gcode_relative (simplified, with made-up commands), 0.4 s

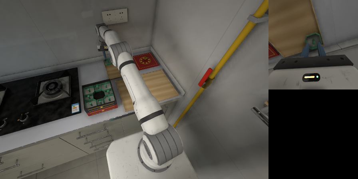R 812 73 67, 0 0 -100, 26 97 0, 28. Base. Camera -6 126 687, 57 -19 -80, -32 -95 0

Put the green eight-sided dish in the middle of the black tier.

G91 G1 X1.4 Y0.8 Z-20.6
